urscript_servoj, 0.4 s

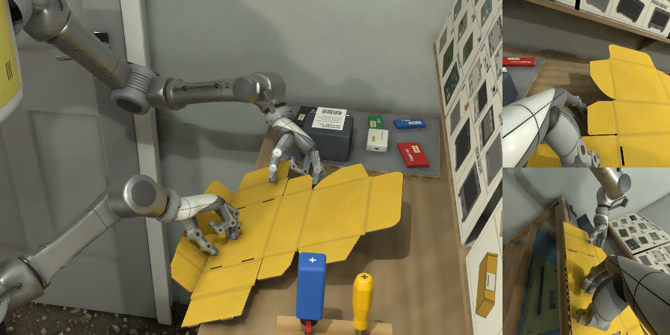R joints 17 16 -57 106 -10 -51 14, 542 70 16, 46 -2 -89, 55 79 27, 35, tips 14 25 134, 25 76 135, 7 77 135, -10 43 71. L joints 21 32 -13 93 56 -66 42, 663 270 49, -12 -71 -70, -97 -8 24, 69, tips 12 -8 134, 26 -93 135, 7 -94 135, -11 -43 72. Torso joints 824. Base. Camera 809 -995 880, -16 83 -53, 98 18 -1
servoj([0.2889, 0.2814, -0.9886, 1.8439, -0.1727, -0.8885, 0.2469]) # right
rq_move(168) # right
set_thumb([0.014, 0.025, 0.134]) # right
set_index([0.025, 0.076, 0.135]) # right
set_middle([0.007, 0.077, 0.135]) # right
set_ring([-0.010, 0.043, 0.071]) # right
servoj([0.3714, 0.5533, -0.2230, 1.6294, 0.9804, -1.1481, 0.7377]) # left
rq_move(85) # left
set_thumb([0.012, -0.008, 0.134]) # left
set_index([0.026, -0.093, 0.135]) # left
set_middle([0.007, -0.094, 0.135]) # left
set_ring([-0.011, -0.043, 0.072]) # left
set_torso([0.824])
set_base([0.000, 0.000, 0.0000])

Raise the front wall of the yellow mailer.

servoj([0.2901, 0.2797, -0.9876, 1.8283, -0.1717, -0.8827, 0.2470]) # right
rq_move(171) # right
set_thumb([0.014, 0.026, 0.133]) # right
set_index([0.026, 0.078, 0.136]) # right
set_middle([0.007, 0.076, 0.135]) # right
servoj([0.3874, 0.4779, -0.2706, 1.6343, 0.9225, -1.1516, 0.8233]) # left
set_ring([-0.010, -0.043, 0.071]) # left
set_base([0.000, 0.000, 0.0001])
